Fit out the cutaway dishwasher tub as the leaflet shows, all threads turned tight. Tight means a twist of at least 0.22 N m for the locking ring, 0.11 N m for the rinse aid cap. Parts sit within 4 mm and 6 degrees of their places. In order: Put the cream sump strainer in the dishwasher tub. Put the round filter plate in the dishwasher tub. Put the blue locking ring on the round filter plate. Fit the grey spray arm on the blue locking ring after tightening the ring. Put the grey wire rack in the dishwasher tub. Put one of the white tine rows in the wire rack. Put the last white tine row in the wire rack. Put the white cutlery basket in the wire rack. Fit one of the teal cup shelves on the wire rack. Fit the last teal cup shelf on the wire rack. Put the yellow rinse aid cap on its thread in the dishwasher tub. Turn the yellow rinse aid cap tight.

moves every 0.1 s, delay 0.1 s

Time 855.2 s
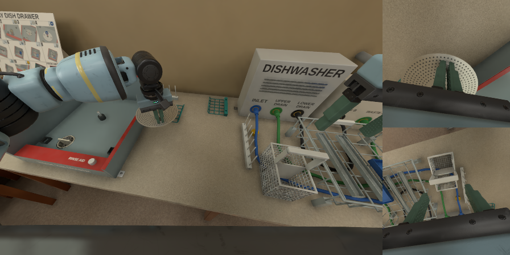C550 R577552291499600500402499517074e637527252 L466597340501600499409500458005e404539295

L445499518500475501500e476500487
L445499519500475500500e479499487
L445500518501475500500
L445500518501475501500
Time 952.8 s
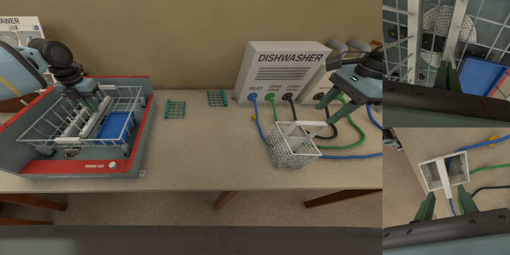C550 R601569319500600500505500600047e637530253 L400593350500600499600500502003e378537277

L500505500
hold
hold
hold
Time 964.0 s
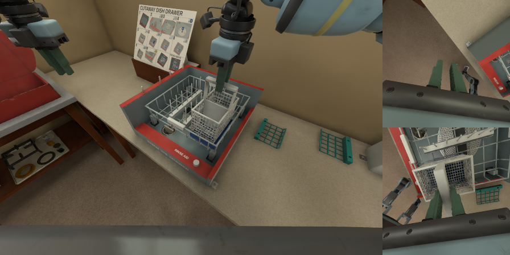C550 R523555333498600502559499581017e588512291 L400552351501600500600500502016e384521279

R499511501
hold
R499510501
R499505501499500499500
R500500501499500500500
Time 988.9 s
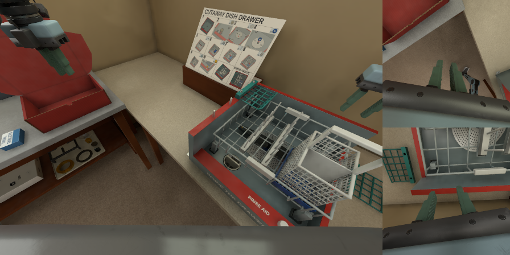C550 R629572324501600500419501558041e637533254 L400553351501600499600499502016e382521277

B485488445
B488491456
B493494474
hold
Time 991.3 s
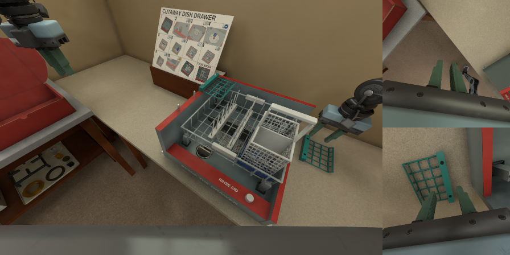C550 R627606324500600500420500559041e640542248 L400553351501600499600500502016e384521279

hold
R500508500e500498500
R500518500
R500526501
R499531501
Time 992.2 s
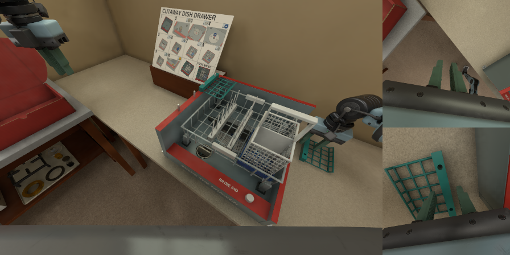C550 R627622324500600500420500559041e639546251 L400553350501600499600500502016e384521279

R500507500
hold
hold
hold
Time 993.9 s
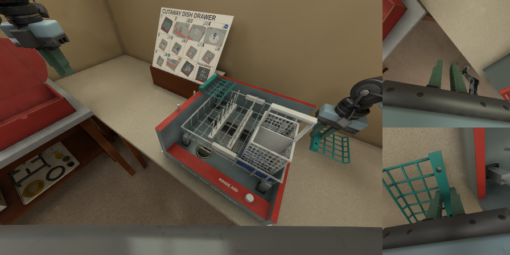C550 R624603325500600500420500559017e640542250 L400553351501600499600500502016e384521279

R482441502
R479442503
R473445505e490480515
R464452506e487479519
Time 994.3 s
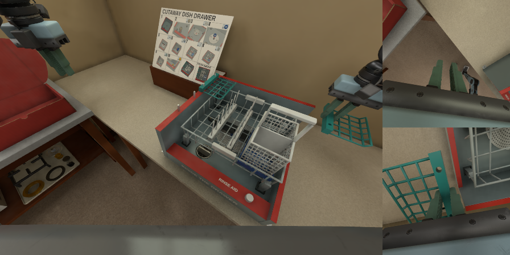C550 R615577326500600500420500559017e638535252 L400553351500600499600500502016e384521279

R455461507e484481522
R449467508e480481526
R446470509e476481528
R445471509e473481528
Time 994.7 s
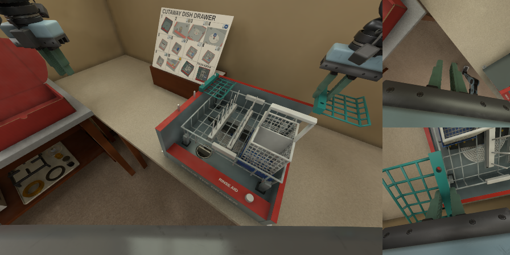C550 R595560329501600500420500559017e631526262 L400553351500600499600500502016e384521279

R446471509500499501500e470480527
R445473509
R443478509
R441485509
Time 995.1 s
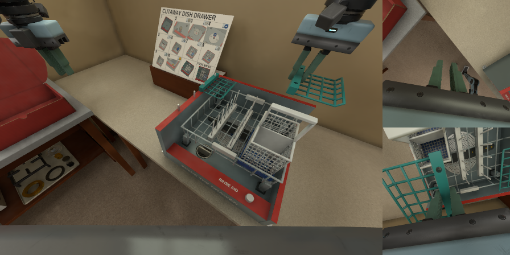C550 R571547334500600500419500559017e618517274 L400553350500600499600500502016e384521279

R440492510
R439498510e457490522
R440503510e455492520
R441509510e455499519
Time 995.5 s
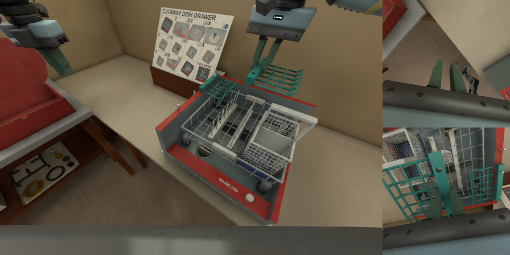C550 R544544338500600500419500559017e599512285 L400553351500600499600500502016e384521279

R442518510e455505518
R445524509e456506515
R447528509
R454529508
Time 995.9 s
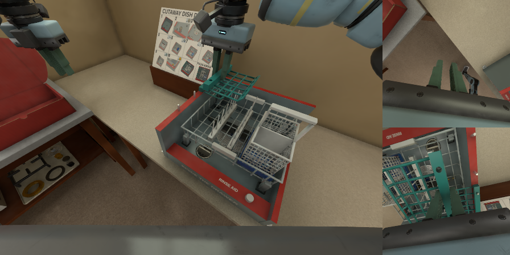C550 R519553342500600500419500559017e579513293 L400553351500600499600500502016e384521279

R463527506
R475524505
R486521503
R494515501
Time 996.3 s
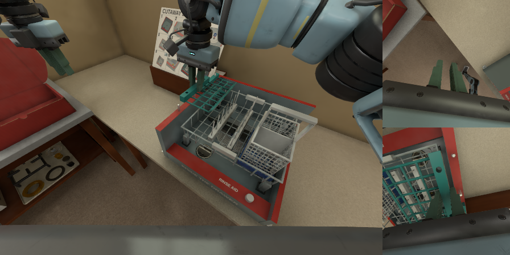C550 R504564345500600500419500559017e564519297 L400553351500600499600500502016e384521279

R498507500500499500500
hold
hold
R493502502
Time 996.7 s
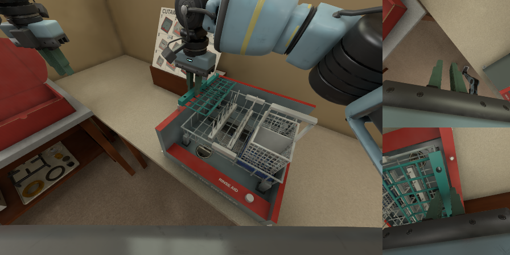C550 R503567345500600500419500558017e563521297 L400553351501600499600500502016e384521279

R486505505
R485507505500500499500
R489507504
R494507502
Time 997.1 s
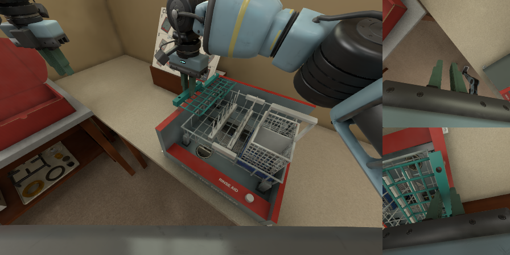C550 R498569346501600500419500558017e557522298 L400553351501600499600500502016e384521279

R498508501
R500508501
R500507500
R500504500
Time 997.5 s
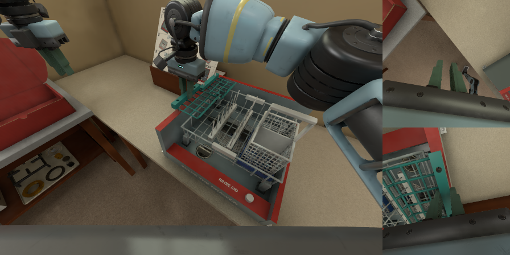C550 R497573347501600500419500558017e555524298 L400553351500600499600500502016e384521279

hold
hold
R500500499
hold
R500501500
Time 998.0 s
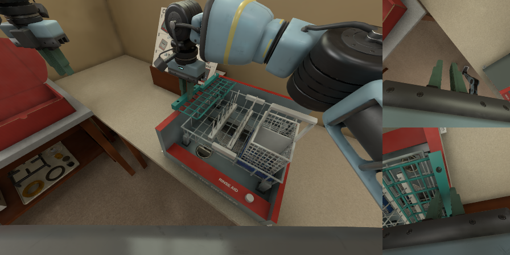C550 R497574347501600500419500558017e556524298 L400553351501600499600500502016e384521279

R500505500
R500510500
R500512500
R500511500
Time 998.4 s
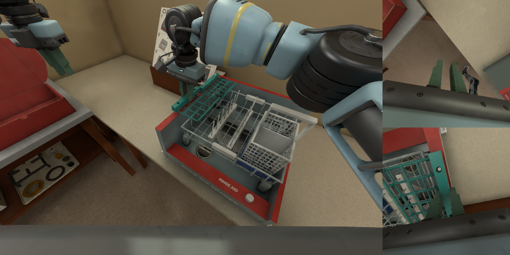C550 R497576347501600500419501558017e556526298 L400553351501600499600500502016e384521279

R500507500
hold
hold
hold
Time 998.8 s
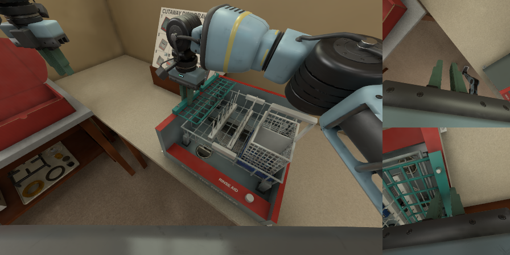C550 R497579347501600500419500558017e556527299 L400553351501600499600500502016e384521279

R500500500500500500513
hold
hold
hold
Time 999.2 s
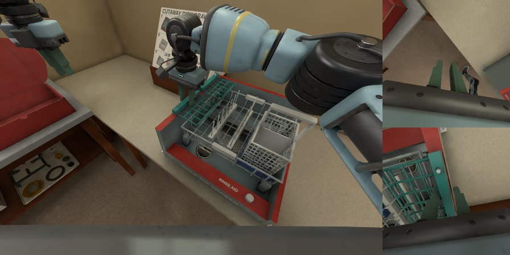C550 R497579347501600500419500558030e556527299 L400553351501600499600500502016e384521279

R501493500
R501481500
R509472499501503499500
R524470496502508498500
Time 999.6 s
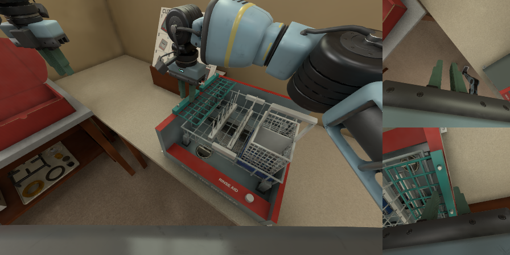C550 R497574347501600501419500559030e556525298 L400553350501600499600500502016e384521279

R542477493503512497503
R556487491503516495500
R563495490503519494500e554488489
R564497490504519494500e551487486
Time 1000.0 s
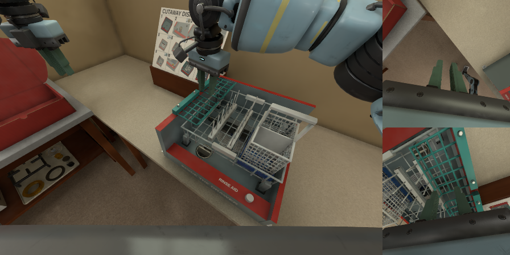C550 R514566344506600504430501571033e572518296 L400553351501600499600499502016e384521279

R564497489504519494504
R564497489504519494500
R564497490504519494500
R565497489503519493500
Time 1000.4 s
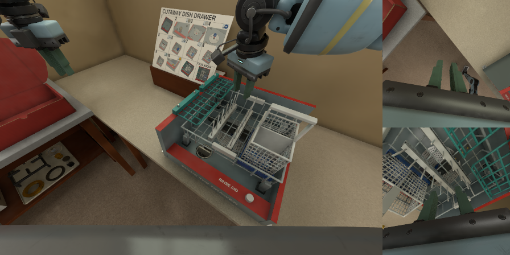C550 R546564339518598508457501590037e594515289 L400553351501600499600499502016e384521279

R565498488502519493505
R564500488502519493500e533499477
R563504488501518493500e530501477
R563509488499518492500e527506479
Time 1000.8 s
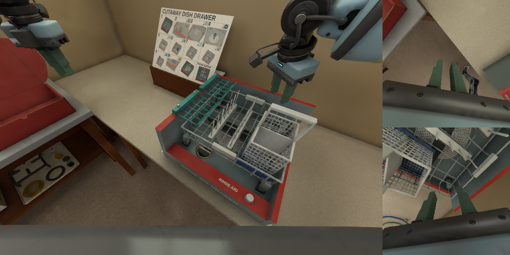C550 R574564334530595505485500599042e611515279 L400553351501600499600499502016e384521279

R562514488498518492504e524509481
R562515488498519493500
R561516487498518493500
R561517486498518493500
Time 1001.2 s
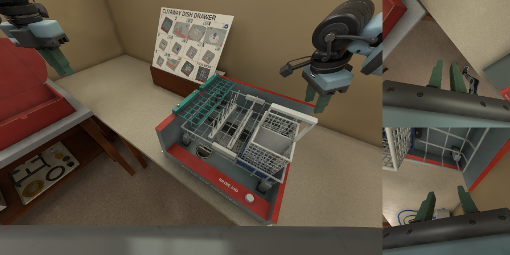C550 R602570328540591492513503599046e623518270 L400553351501600499600499502016e384521279

R560516487498518493504
R560515487498518492500
R558516488498517492500e510508488
R555515488499516493500
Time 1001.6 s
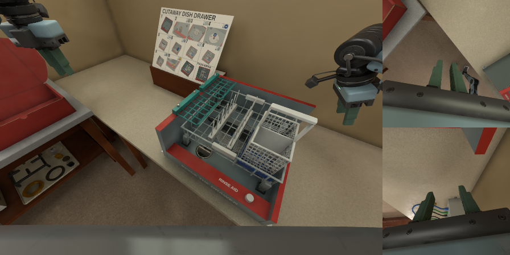C550 R628577322546586477540503591050e630524263 L400553351501600499600499502016e384521279

R547511490499514495500
R534509492499510496500
R520505496500506497503
R508502499
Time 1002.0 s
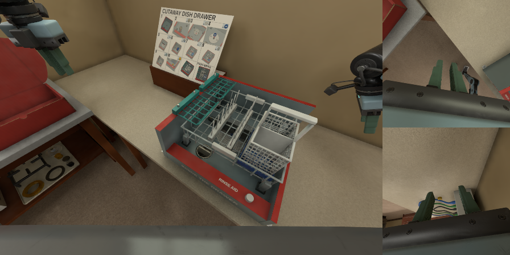C550 R646582317547582467557501582050e633528260 L400553350501600499600500502016e384521279

hold
hold
hold
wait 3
R499500501
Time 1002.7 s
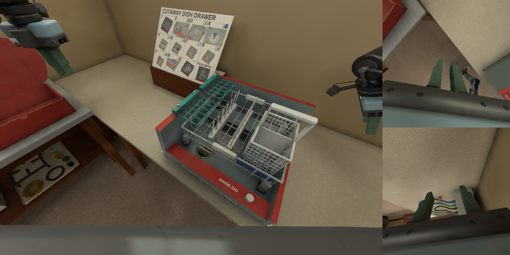C550 R648582317547582467558500582053e633528260 L400553350501600499600500502016e384521279

hold
hold
hold
B498498498
B492493491
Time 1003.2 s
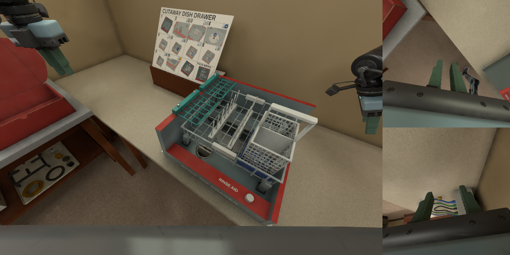C550 R647582317547582467558500582053e633528260 L400553350501600499600500502016e384521279

B484486481
B476479472
B469474466
B465470462
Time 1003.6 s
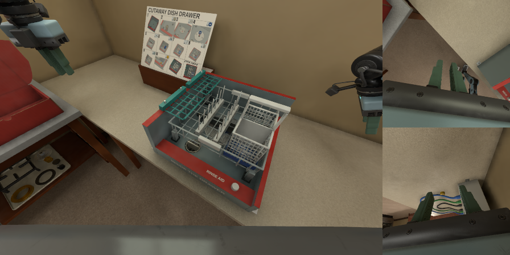C550 R648582317547582467558500582053e631528263 L400553350501600499600499502016e382521279

B464469460
B465471462
B469474465
B475479471
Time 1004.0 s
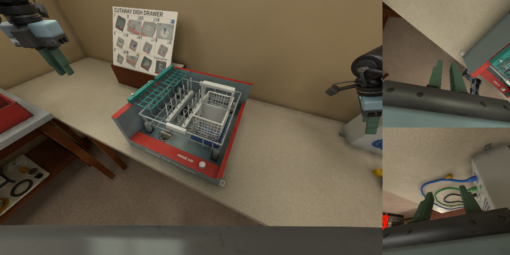C550 R647582317547582467558500582053e632528260 L400553350500600499600500502016e384521279

B482485480
B491492490
hold
hold
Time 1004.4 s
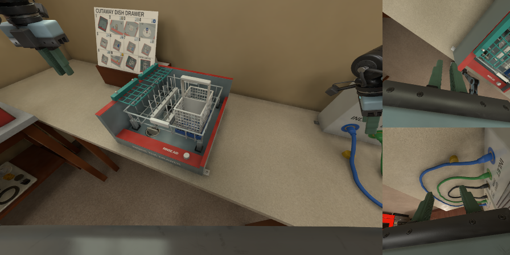C550 R647582318547582468557500582053e632528261 L400552350500600500600500502016e384521280

hold
hold
hold
hold
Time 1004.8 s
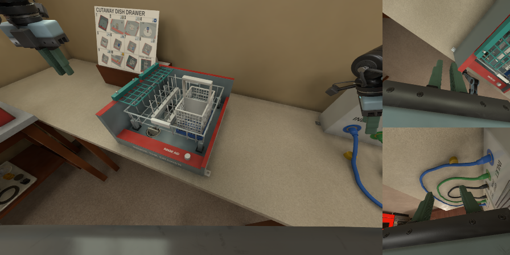C550 R647582318547582467558500582053e633528260 L400553350501600499600500502016e384521279

hold
hold
hold
R505509500
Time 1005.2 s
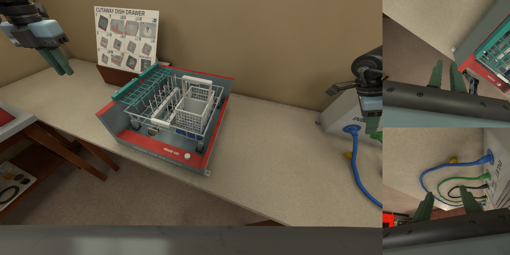C550 R647582317547582467558500582053e633528260 L400553350501600499600499502016e384521279

R510519501
R516529501
R520536502
R523540502
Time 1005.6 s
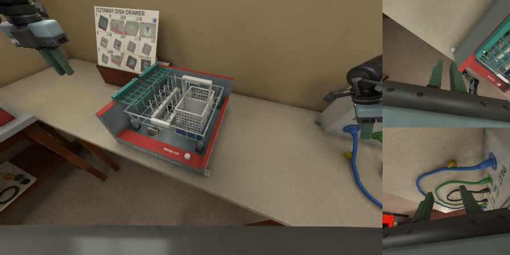C550 R651589318547582467558500582053e633531260 L400553350501600499600499502016e384521279

R522540502
R517535501
R511528501
R506522501
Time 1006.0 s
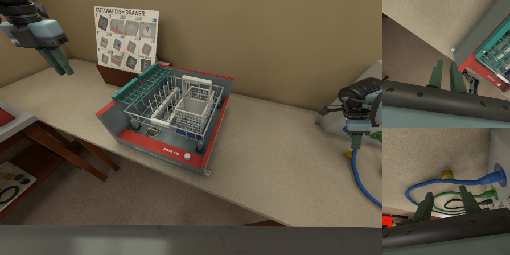C550 R661608318547582467558500582053e632538263 L400553350500600499600500502016e384521279

R503518501
R501510500
R500503500
hold
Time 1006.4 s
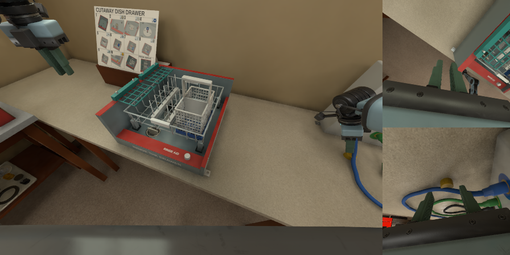C550 R662614318547582467558500582053e631541265 L400553350501600499600500502016e384521279

hold
R504510497
R509521494
R512523492
R512519493
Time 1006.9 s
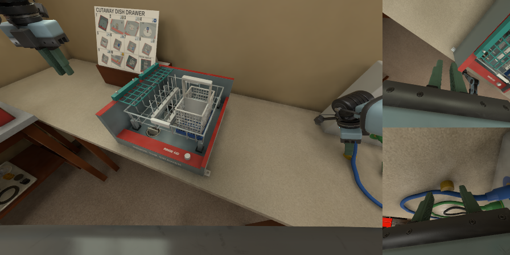C550 R664618317547582467558500582053e631543265 L400553350501600499600499502016e384521279

R511513493
R510507493e502500497
R506503495
hold
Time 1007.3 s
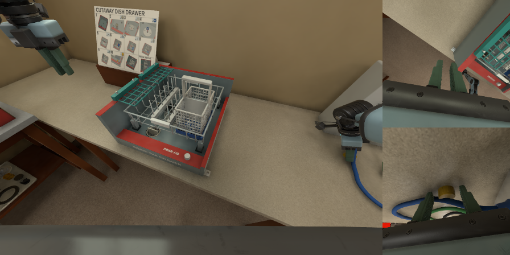C550 R669625314547582467558500582053e632546264 L400553350501600499600499502016e384521279

R500500500
hold
R500499500500500500471
hold
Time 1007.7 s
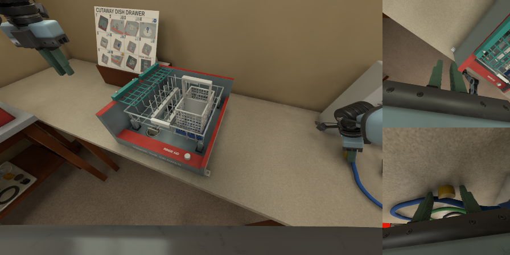C550 R670625313547582467558500582053e632546264 L400553351501600499600500502016e384521279

R500500500
hold
R499500501
R493500505
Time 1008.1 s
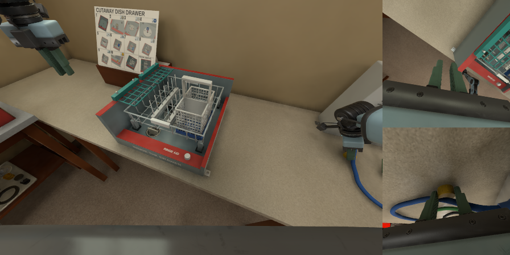C550 R670625314547582467558500582033e632546264 L400553351501600499600499502016e384521279

R487500509
R484500511
R485500510
R491500506
